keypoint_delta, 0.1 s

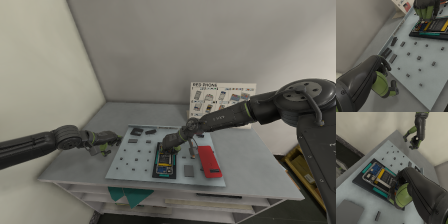R 10 522 322, 0 100 1, -100 0 5, 0, tips 17 38 106, 19 53 108, 7 44 68, -10 41 61, -22 40 55. L -269 490 330, 0 100 1, -50 1 -87, 18, tips 17 -24 106, 17 -70 107, 6 -43 74, -10 -40 66, -21 -39 59. Base. Camera 560, 0 61 79, 100 0 0

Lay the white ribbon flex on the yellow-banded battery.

R480502488500501499500501500t501502499i500498499m500500500r500500500l500500500 L500500500498500496503500504t500500500i500499500m500500499r500500499l499500500 B500500500
